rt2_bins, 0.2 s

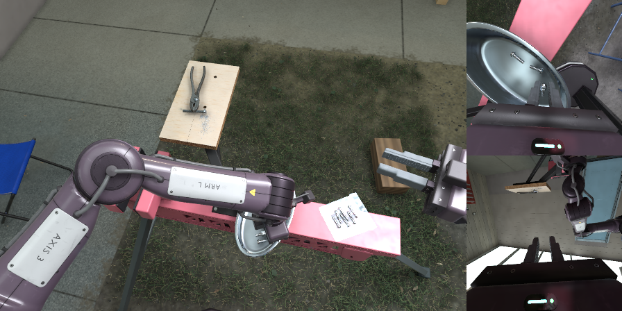R 498 -301 376, 26 96 -9, -96 25 -8, 21. L 446 -120 38, 0 0 -100, -89 -47 0, 16. Camera 191 -131 878, 47 16 -87, 22 -97 -6

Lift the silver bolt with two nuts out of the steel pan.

0 128 128 128 128 128 128 207 128 128 124 128 128 128 218
